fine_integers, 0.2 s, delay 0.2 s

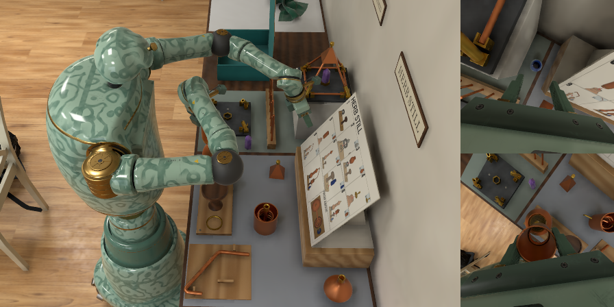R 307 88 265, 19 23 -95, 77 -64 0, 58. L 642 216 186, 38 8 -92, 22 -98 1, 54. Base. Camera 402 -1010 1400, -2 65 -76, 100 2 -1
30707,8778,26515,-27039,-12595,-4186,5803,64156,21615,18626,-30264,-3390,-6142,5443,0,0,0

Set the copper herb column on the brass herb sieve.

32322,10822,24415,-27028,-12601,-4191,4767,64161,21606,18629,-30267,-3387,-6142,5443,-10,1,0
